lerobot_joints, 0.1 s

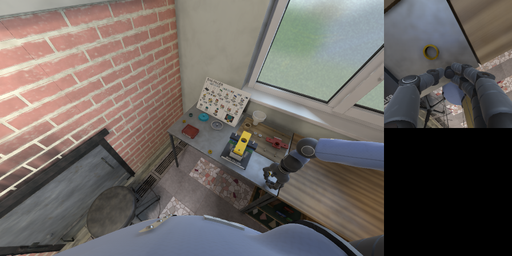R joints 82 76 -124 124 -54 -24 -71, 426 -472 820, 0 0 -100, -93 -37 0, 11, tips 0 -18 176, 15 16 178, -15 16 178. Torso joints 859. Base. Head 2 50. Camera 132 -7 1670, 64 3 -77, 4 -100 -1
{"j1.pos": 81.6, "j2.pos": 75.8, "j3.pos": -124.4, "j4.pos": 124.0, "j5.pos": -53.8, "j6.pos": -24.5, "j7.pos": -70.7, "grip.pos": 8, "thumb_x.pos": 0.0, "thumb_y.pos": -17.9, "thumb_z.pos": 176.2, "index_x.pos": 15.2, "index_y.pos": 16.3, "index_z.pos": 178.2, "middle_x.pos": -15.2, "middle_y.pos": 15.9, "middle_z.pos": 178.2, "t1.pos": 858.5, "forward.pos": 0.0, "left.pos": 0.0, "turn_left.pos": 0.0, "pan.pos": 2.0, "tilt.pos": 50.0}

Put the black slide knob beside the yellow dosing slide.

{"j1.pos": 83.6, "j2.pos": 76.7, "j3.pos": -122.1, "j4.pos": 126.6, "j5.pos": -58.4, "j6.pos": -23.3, "j7.pos": -63.9, "grip.pos": 0, "thumb_x.pos": 0.0, "thumb_y.pos": -5.4, "thumb_z.pos": 171.2, "index_x.pos": 15.2, "index_y.pos": 5.5, "index_z.pos": 174.2, "middle_x.pos": -15.2, "middle_y.pos": 5.1, "middle_z.pos": 174.2, "t1.pos": 858.0, "forward.pos": 0.0, "left.pos": 0.1, "turn_left.pos": 0.0, "pan.pos": 2.1, "tilt.pos": 50.0}
